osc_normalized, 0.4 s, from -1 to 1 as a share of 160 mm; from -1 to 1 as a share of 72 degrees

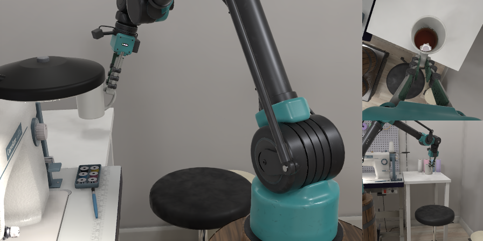R 591 -670 890, 31 7 -95, 20 -98 -1, 13. Camera 475 907 1374, -5 -93 -35, -100 6 -2

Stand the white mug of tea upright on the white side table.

[0.357, 0.097, -0.159, -0.003, 0.003, -0.079, 1.00]
